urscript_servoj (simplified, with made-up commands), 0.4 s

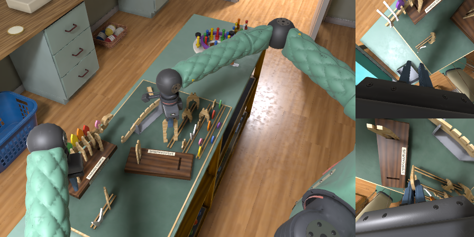R joints 95 17 -93 101 -86 88 24, 697 128 164, 0 0 -100, 87 -50 0, 6. L joints 101 82 -87 111 97 -103 3, 627 565 276, 0 0 -100, -46 -89 0, 20. Torso joints 563. Camera 77 653 1069, 50 -46 -73, -67 -74 0
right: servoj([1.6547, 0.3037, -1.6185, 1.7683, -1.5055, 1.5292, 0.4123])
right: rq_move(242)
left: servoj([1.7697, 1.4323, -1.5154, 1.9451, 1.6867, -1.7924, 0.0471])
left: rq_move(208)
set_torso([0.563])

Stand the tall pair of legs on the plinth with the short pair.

right: servoj([1.6712, 0.2850, -1.5989, 1.7947, -1.4826, 1.5662, 0.1962])
right: rq_move(255)
